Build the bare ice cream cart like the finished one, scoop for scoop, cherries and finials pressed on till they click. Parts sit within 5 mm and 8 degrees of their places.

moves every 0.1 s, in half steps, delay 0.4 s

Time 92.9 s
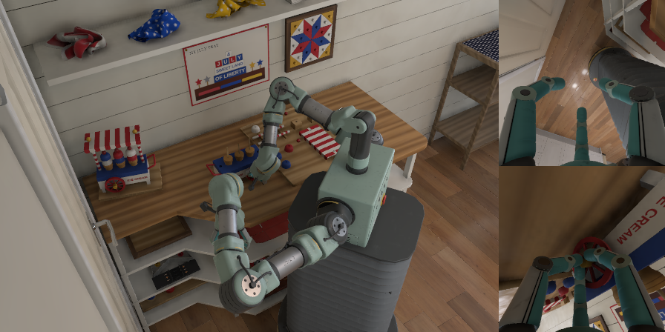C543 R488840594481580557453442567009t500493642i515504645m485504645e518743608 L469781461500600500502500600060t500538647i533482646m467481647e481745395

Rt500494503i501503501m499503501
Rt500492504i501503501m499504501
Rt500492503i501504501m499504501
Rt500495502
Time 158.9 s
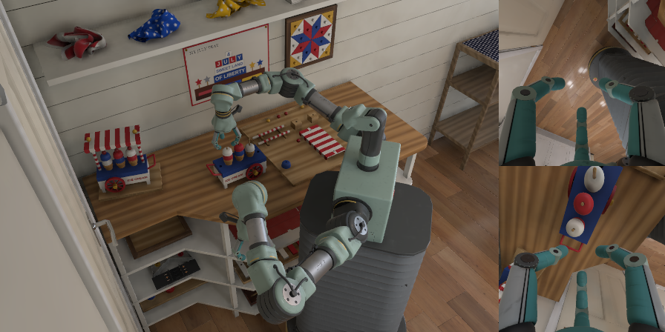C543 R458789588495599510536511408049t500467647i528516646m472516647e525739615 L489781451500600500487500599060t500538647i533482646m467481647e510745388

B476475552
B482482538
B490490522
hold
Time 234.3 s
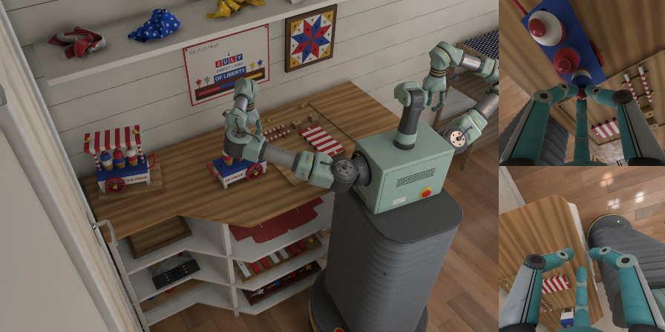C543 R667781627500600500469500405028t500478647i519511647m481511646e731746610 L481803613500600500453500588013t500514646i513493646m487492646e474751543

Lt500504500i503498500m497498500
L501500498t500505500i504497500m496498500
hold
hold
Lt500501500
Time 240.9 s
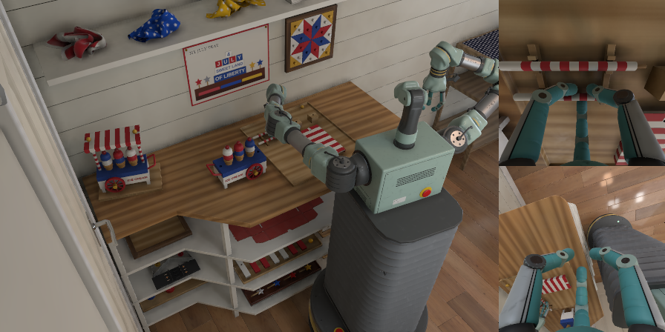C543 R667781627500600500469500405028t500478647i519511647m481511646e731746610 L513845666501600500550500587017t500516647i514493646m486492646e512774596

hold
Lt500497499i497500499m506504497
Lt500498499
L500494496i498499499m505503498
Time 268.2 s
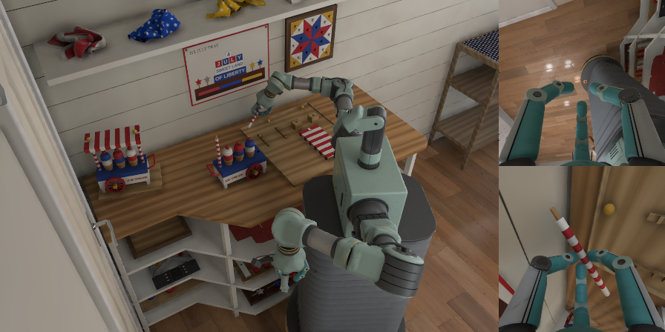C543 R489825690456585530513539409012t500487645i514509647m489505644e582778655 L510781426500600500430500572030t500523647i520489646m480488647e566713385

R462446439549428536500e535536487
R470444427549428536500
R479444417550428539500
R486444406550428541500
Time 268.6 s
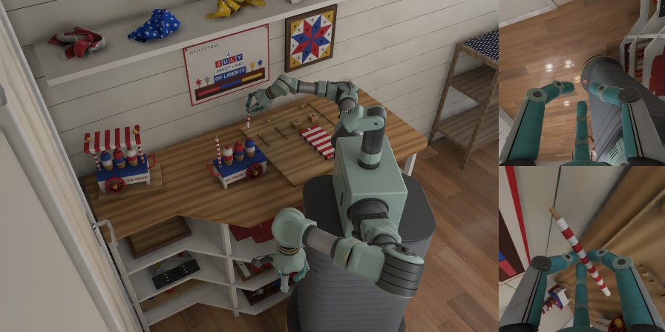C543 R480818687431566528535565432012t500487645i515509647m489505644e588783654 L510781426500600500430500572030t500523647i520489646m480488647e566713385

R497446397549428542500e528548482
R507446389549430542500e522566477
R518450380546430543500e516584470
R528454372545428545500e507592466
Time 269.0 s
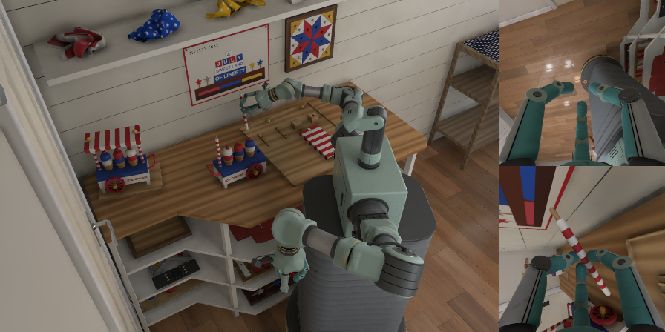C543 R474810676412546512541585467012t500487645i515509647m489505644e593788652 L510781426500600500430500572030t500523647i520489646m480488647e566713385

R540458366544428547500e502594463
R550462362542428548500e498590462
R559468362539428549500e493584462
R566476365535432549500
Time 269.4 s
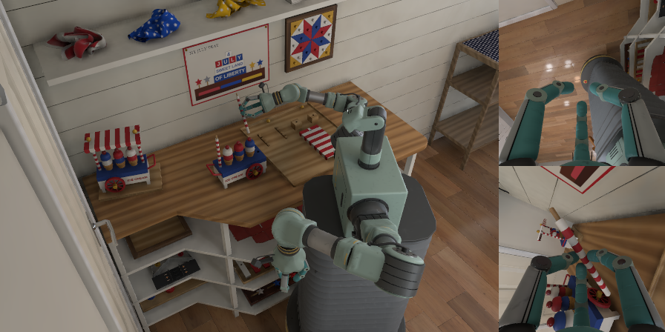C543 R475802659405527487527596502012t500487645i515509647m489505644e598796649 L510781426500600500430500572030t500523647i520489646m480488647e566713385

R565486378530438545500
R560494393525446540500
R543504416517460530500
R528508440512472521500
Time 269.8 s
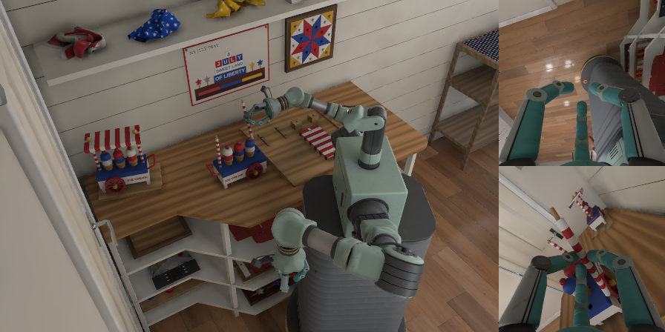C543 R482797637411511456498596528012t500487645i515509647m489505644e598810643 L510781426500600500430500572030t500523647i520489646m480488647e566713385

R512508464
hold
hold
R503500497500498500500t500501499m502503500
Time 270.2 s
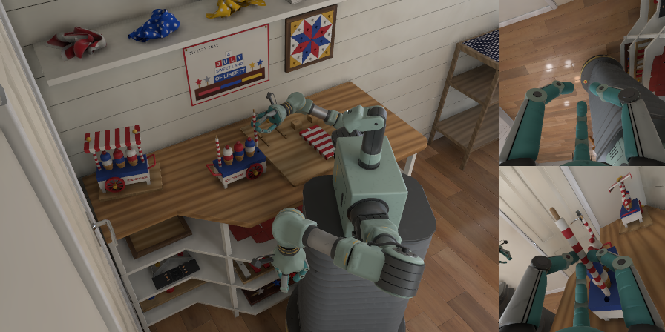C543 R490796621424501435470588536012t500487645i515509647m489505644e598818639 L510781426500600500430500572030t500523647i520489646m480488647e566713385

hold
R503498499
hold
Ri494496497m501500500
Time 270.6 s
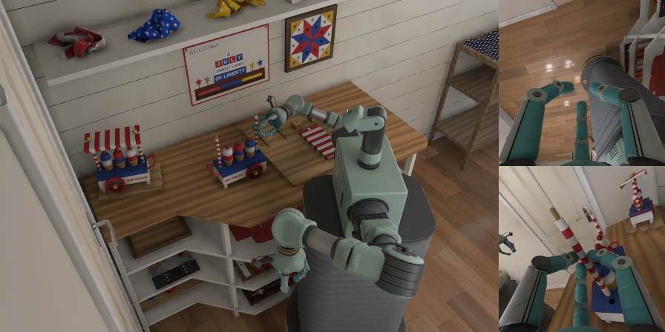C543 R491797618427500431465587536012t500487645i515509647m489505644e597819638 L510781426500600500430500572030t500523647i520489646m480488647e566713385

hold
hold
hold
hold
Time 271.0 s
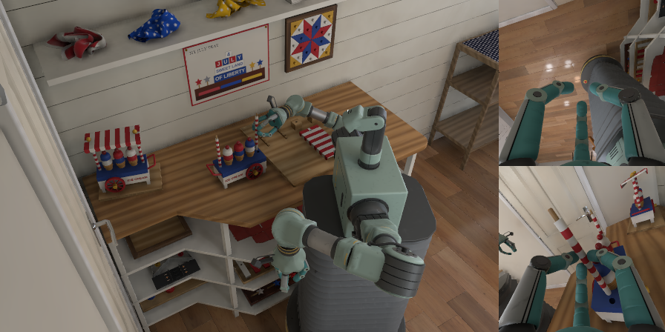C543 R491797618428500431465587536013t500487645i515509647m489506644e597819638 L510781426500600500430500572030t500523647i520489646m480488647e566713385

R503498499
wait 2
R504502500507500499500m502502500
R506506501512500497500
R506510501515500496500
R504512500512500497500
R504510500510500498500
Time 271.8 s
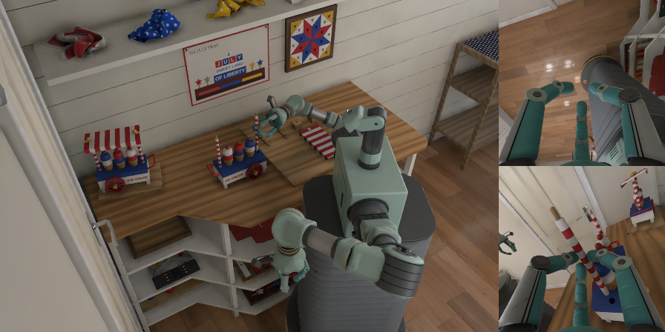C543 R491797618428500431465587536013t500486645i514509647m489505644e597819638 L510781426500600500430500572030t500523647i520489646m480488647e566713385

hold
R503500499
hold
hold
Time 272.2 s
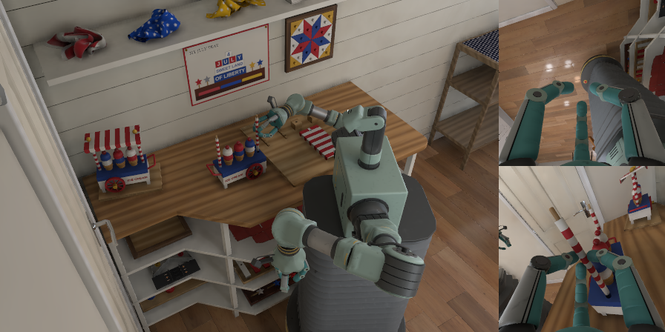C543 R492799618428506431467585542013t500486645i514509647m489505645e598817639 L510781426500600500430500572030t500523647i520489646m480488647e566713385

Ri495495497m503502499
hold
hold
R503498499
R502500496i494496497m500501500
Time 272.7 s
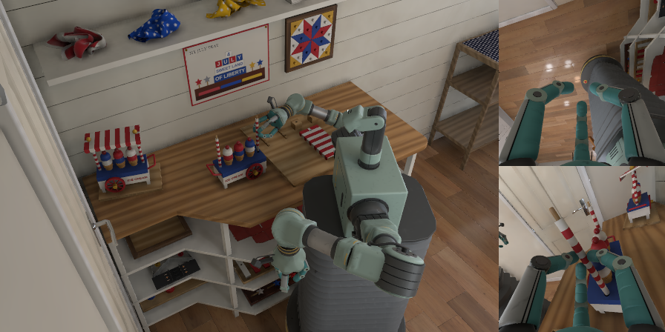C543 R492800618428507431467584543013t500486645i514509647m489505645e599816639 L510781426500600500430500572030t500523647i520489646m480488647e566713385

R502504496
R502508496
R503508499
R503508499
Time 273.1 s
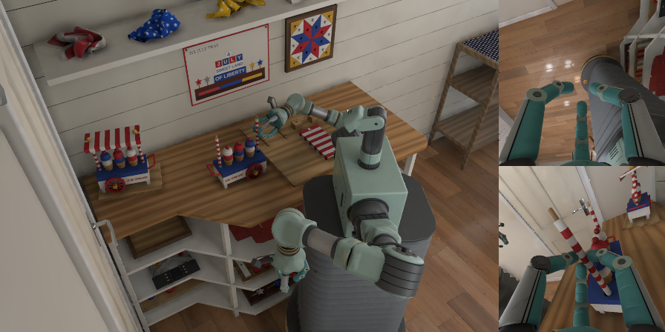C543 R492800618428507431467584543013t500486645i515509647m489505644e599816639 L510781426500600500430500572030t500523647i520489646m480488647e566713385

hold
hold
hold
hold
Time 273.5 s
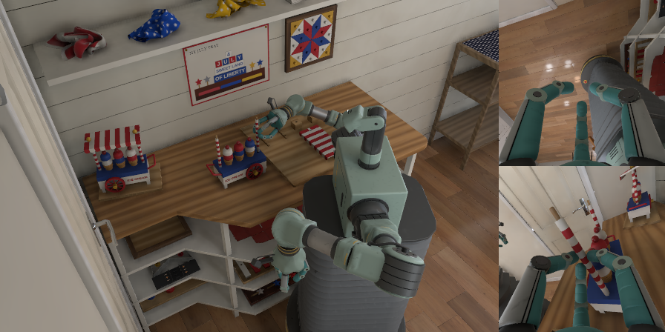C543 R492801618428507431467584543013t500486645i514509646m488505644e599817639 L510781426500600500430500572030t500523647i520489646m480488647e566713385

Rm502502500
hold
hold
hold
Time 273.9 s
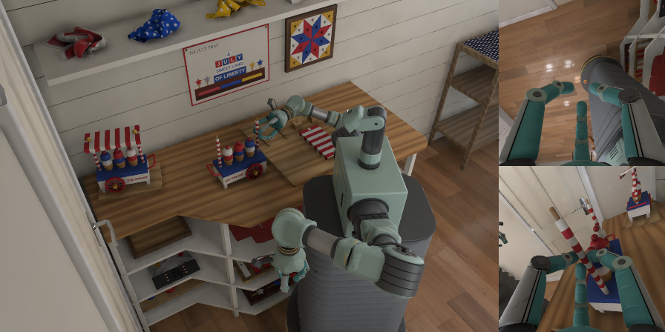C543 R492802618428507431467584543013t500486645i514509646m488505644e599817639 L510781426500600500430500572030t500523647i520489646m480488647e566713385

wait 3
R503506499e498510495
R503514499
R503520499
R501520498
R501516498
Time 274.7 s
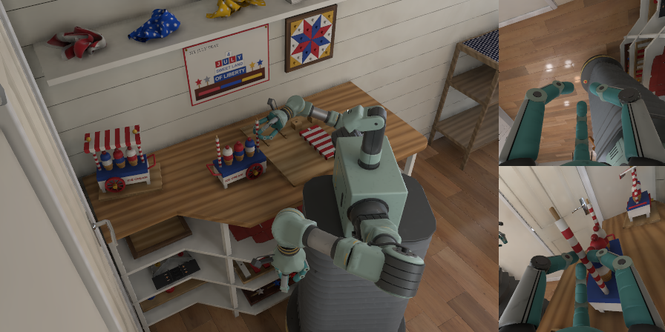C543 R492802618428507431467584543013t500486645i515509646m489505644e599817639 L510781426500600500430500572030t500523647i520489646m480488647e566713385

R501510498t500501500i496496499
Ri499499500m501500500
R503500499t500499500i501500500m499500500
Rt500498500i502501499m498501500
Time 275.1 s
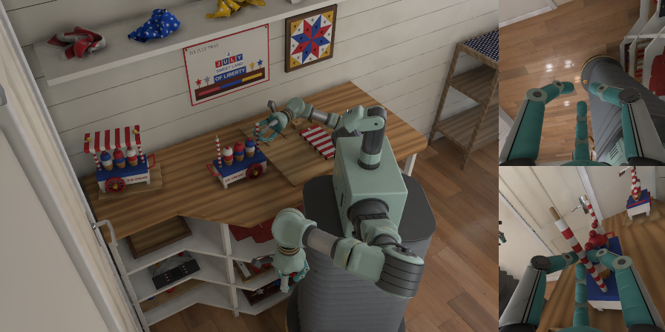C543 R492805618428507431467584543013t500486645i515509646m489505644e599819638 L510781426500600500430500572030t500523647i520489646m480488647e566713385

Rt500496500i503501499m496502500
Rt500495500i503502499m496503500
Ri503502500m496503501
Rt500496500i502501500m496504501
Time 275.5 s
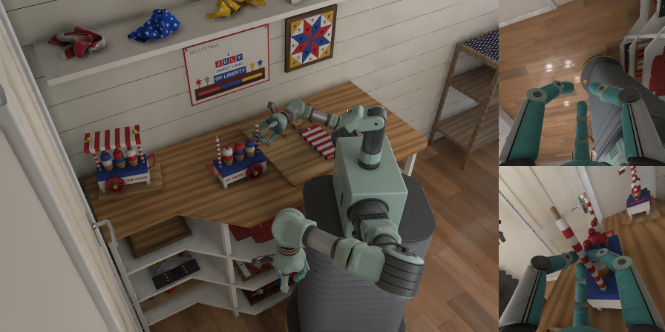C543 R492806618428507431467584543014t500486645i516510647m488505644e599820637 L510781426500600500430500572030t500523647i520489646m480488647e566713385

Rt500497501m496503502
Rt500497501m497503501
Rm498502501
hold
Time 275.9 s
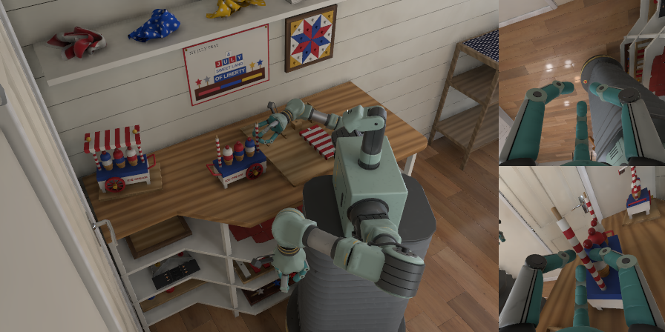C543 R492806618428507431467584543023t500481645i519512646m484508645e599820637 L510781426500600500430500572030t500523647i520489646m480488647e566713385

hold
hold
hold
hold
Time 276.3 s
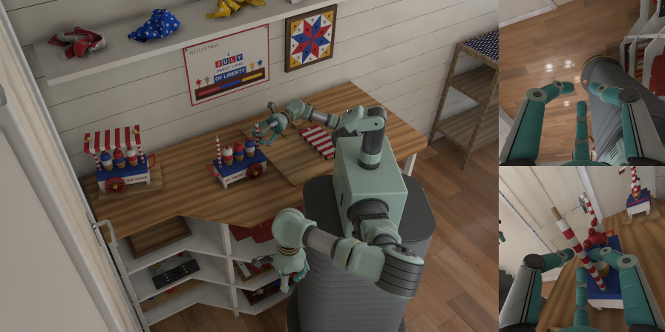C543 R492806618428507431467584543029t500478646i520512646m481511646e599819637 L510781426500600500430500572030t500523647i520489646m480488647e566713385

hold
hold
hold
hold
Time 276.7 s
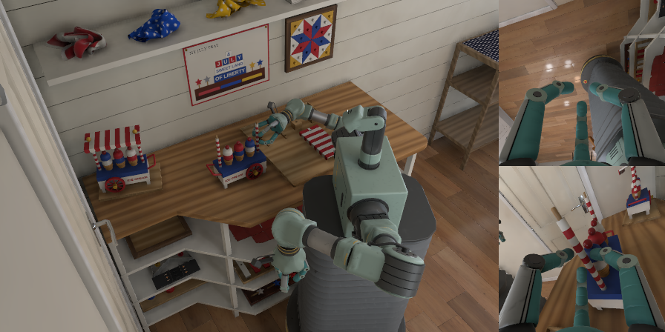C543 R492806618428507431467584543029t500478646i520512646m480511646e599819637 L510781426500600500430500572030t500523647i520489646m480488647e566713385

hold
hold
hold
R517496515
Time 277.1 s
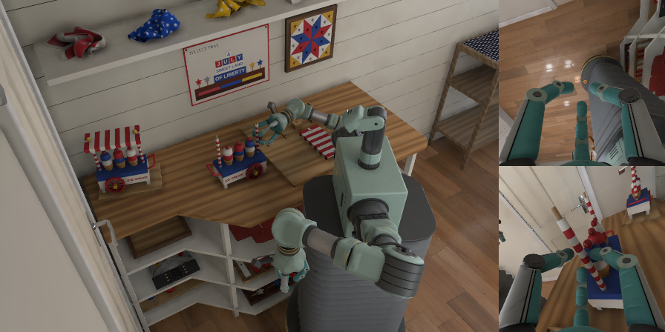C543 R492806618428507431467584543029t500478646i520512646m480511646e599819637 L510781426500600500430500572030t500523647i520489646m480488647e566713385

R535494529501500498500
R557496544510500492500
R576500550524502480500
R598506554543500469500e574414516
R618512554557500458500e583394516
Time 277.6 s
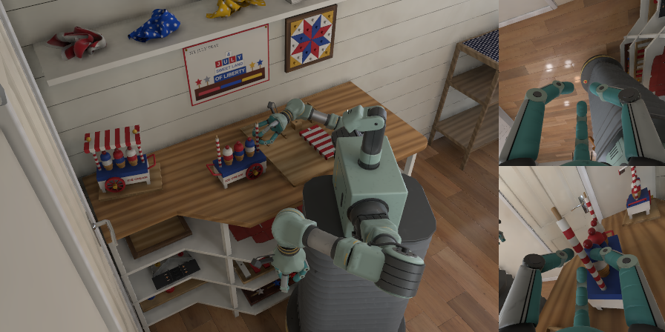C543 R492806618428507431467584543029t500478646i520512646m480511646e599819637 L510781426500600500430500572030t500523647i520489646m480488647e566713385

R629518555565498451500e585384511
R635524556567496445500e581376506
R636528554568494443500e572370502
R634530553568490443500e566374495
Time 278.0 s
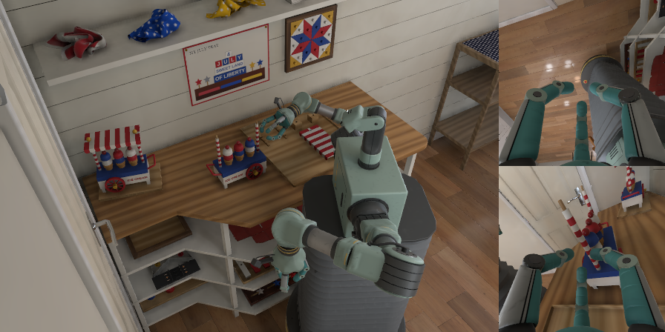C543 R502807625428519433474582551029t500478646i520512646m480511646e607812638 L510781426500600500430500572030t500523647i520489646m480488647e566713385

R635536551567490441500e558378489
R631540550565488440500
R630546547563486439500
R624552546561486440500
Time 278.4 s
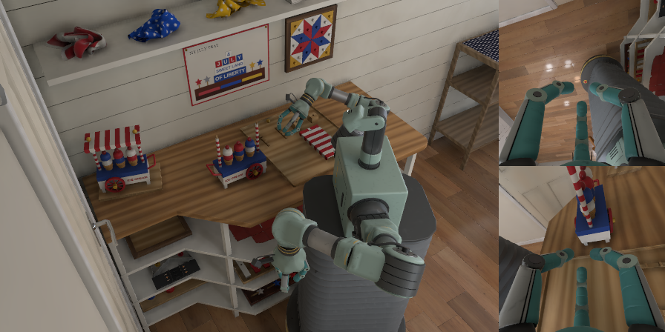C543 R522812634440558446493564576029t500477646i520512646m480511646e620795639 L510781426500600500430500572030t500523647i520489646m480488647e566713385

R608558539556486446500e519412487
R587560531549488452500e504434495
R561554521537490462500e494460504
R538544513527492471500e482474511
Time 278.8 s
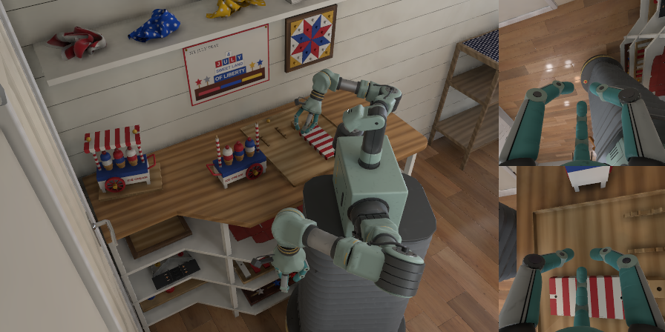C543 R543819643465588469503535594029t500477646i520512646m480511646e629776637 L510781426500600500430500572030t500523647i520489646m480488647e566713385

R519528507
R509516500
hold
hold
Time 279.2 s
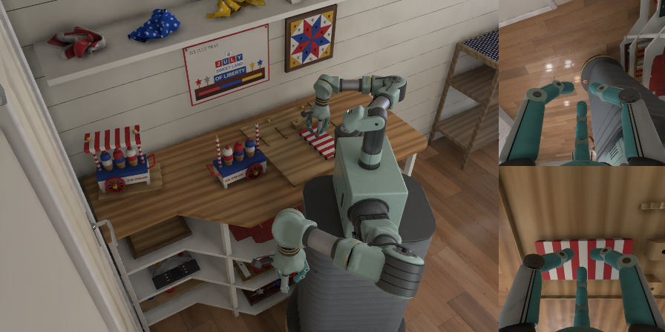C543 R558829649492599493503507600029t500477646i520512646m480511646e631765636 L510782425500600500430500572030t500523647i520489646m480488647e566713385

hold
Rt500499501i501500501m499501501
Rt500486504i512506504m488507504
Rt500457503i537521503m463522503
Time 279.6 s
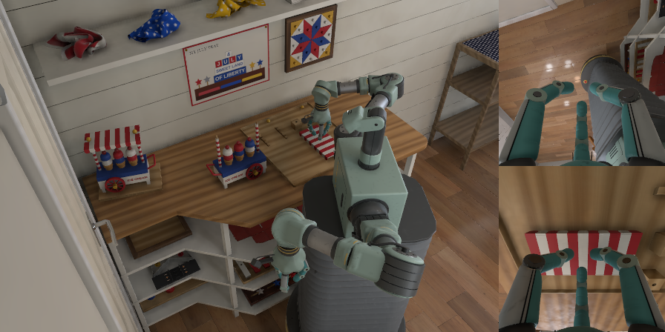C543 R561833650500600499501501600029t500477646i520512646m480511646e629763637 L510781426500600500430500572030t500523647i520489646m480488647e566714385

Rt500433492i560535492m440535492
Rt500434480i562536479m438536479
Rt500455478i543525478m457525478
Rt500478485
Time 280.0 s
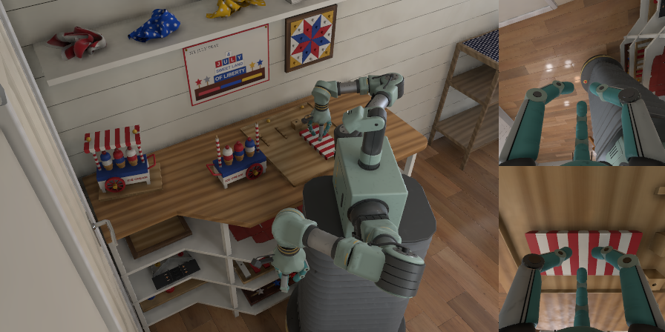C543 R561833649500600499501501600044t500469649i526515649m474515649e629763637 L510781426500600500430500572030t500523647i520489646m480488647e566714385

Ri508505493
Rt500493494m497501497
Rt500499498
R502498501t500504503i496498503m504498503
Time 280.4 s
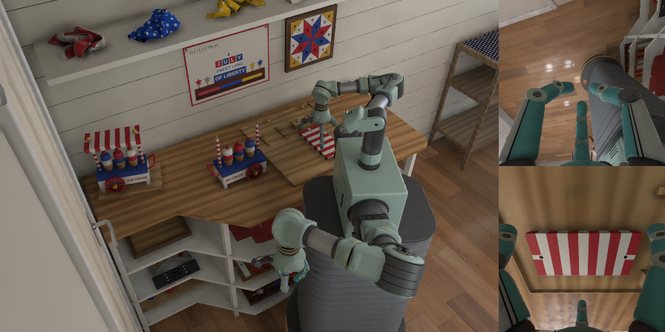C543 R561833649500600499501501600142t500399634i591552633m409553633e629763637 L510781426500600500430500572030t500523647i520489646m480488647e566714385

R501500503t500513510i489493508m511494508
R501502503503500499500t500511509m511494508
R501502503t500512509i491494506m510494507
R501504503t500506504i492496506m508495506
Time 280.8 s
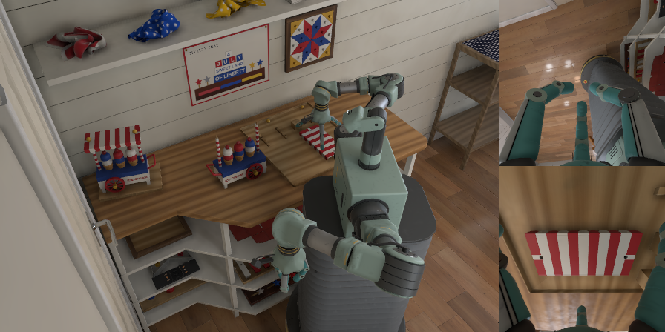C543 R560833649500600499501501600142t500391628i595555629m405555629e629763637 L510781426500600500430500572030t500523647i520489646m480488647e566714385

R501508503t500505503i495497504m505497504
R502516501t500501500i498499501m501499501
R503522499t500503502i496498502m504498502
R503526499t500501501i499499501m501499501
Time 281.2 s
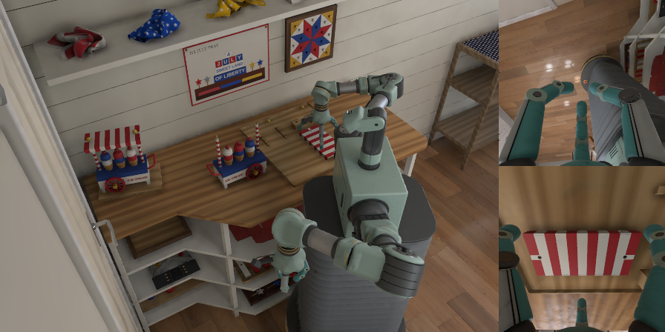C543 R560833650500600500501500600142t500405638i584548637m417548638e628763638 L510781426500600500430500572030t500523647i520489646m480488647e566714385

R503530499i497498502m504498502
R503534499t500505503i491495505m509495505
R503534499t500502501i498499501m502499501e501522503
R500534500t500499500i503502499m497502499
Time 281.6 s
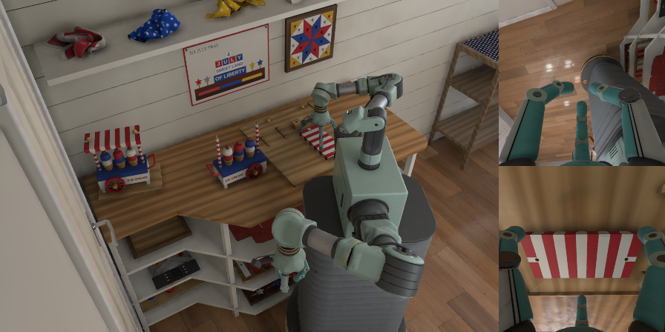C543 R560836650500600500501500600142t500408640i579546641m421545641e628764638 L510781426500600500430500572030t500523647i520489646m480488647e566714385

R500526500t500498499
R500520500
hold
R503504499
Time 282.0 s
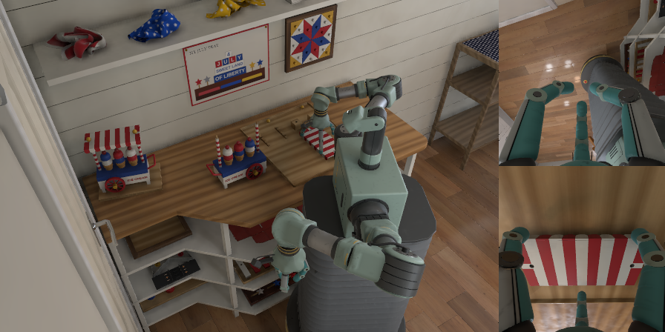C543 R560841650500600500501500600142t500411642i574543644m426543644e628766638 L510781426500600500430500572030t500523647i520489646m480488647e566714385

hold
Rt500506504i494497504m505497504
Rt500514505i488493505m512493505
Ri488493504m512493504
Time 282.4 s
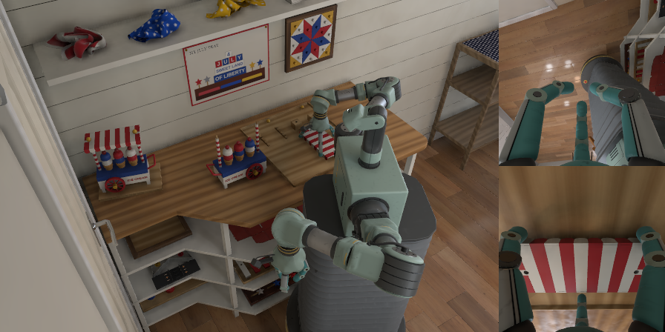C543 R560845650501600500501500600142t500409642i579546642m421545642e627768639 L510781426500600500430500572030t500523647i520489646m480488647e566713384

Ri496497502m505497502
Rt500498499i498499501m502499501
Rt500494499i492497503m509495504
Rt500499500i485492504m516491505
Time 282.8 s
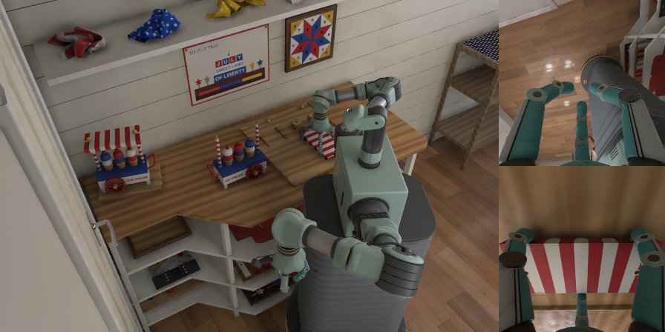C543 R560845650500600500501499600142t500419646i571541646m429541646e627768639 L510781426500600500430500572030t500523647i520489646m480488647e566713384

Rt500505502i482491504m518489505
Ri484493504
hold
hold
R501478498i488498502
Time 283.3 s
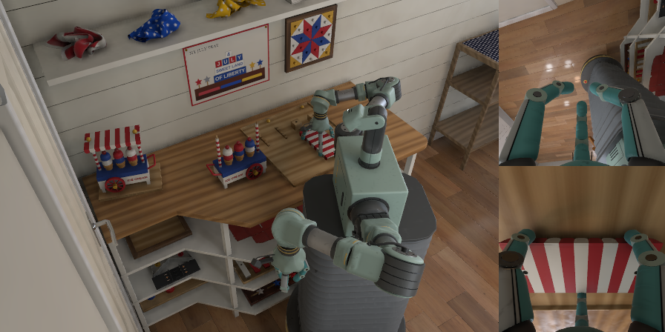C543 R560845651500600501501499600142t500418645i567537647m432539647e627768639 L510781426500600500430500572030t500523647i520489646m480488647e566713384

R501452498
R501418498500512500500e508470493
R497390497500524500500e508464493
R491370491500538500500e500458496
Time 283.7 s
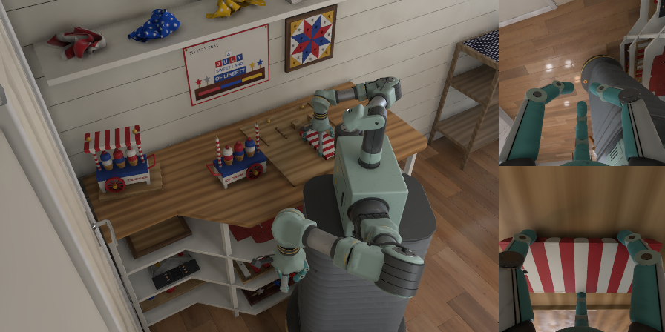C543 R560845650500600501501499600137t500419646i562531649m432538647e627768639 L510781425500600500430500572030t500523647i520489646m480488647e566713384

R483358485500544500500e490454502
R471356478500548500500e477456511
R459358470500550500500e462456520
R445364461500552500500e446460530
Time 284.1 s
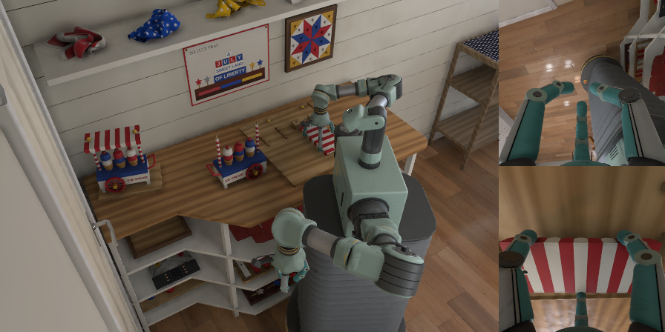C543 R560836650500600500505500600136t500420646i562530649m432538647e628765638 L510782426500600500430500572030t500523647i520489646m480488647e566713385

R435370455500552500500e427464539
R423380447500552500500
R415390441499550502500
R405402434499550502500
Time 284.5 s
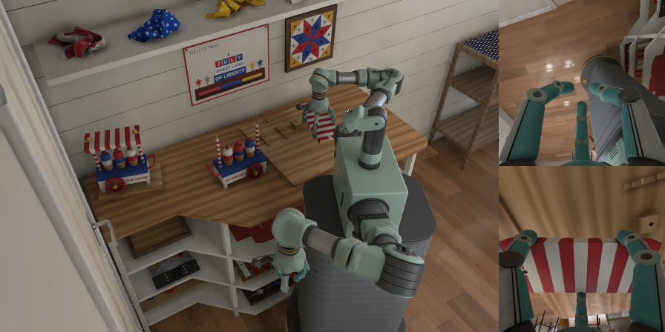C543 R556814648500600501529499596136t500420646i562530649m431538647e626758639 L510781426500600500430500572030t500523647i520489646m480488647e566713385

R401412432499550502500
R409430436499544502500e357500542
R419446443499538502500e366508533
R429458449499532502500e376514524
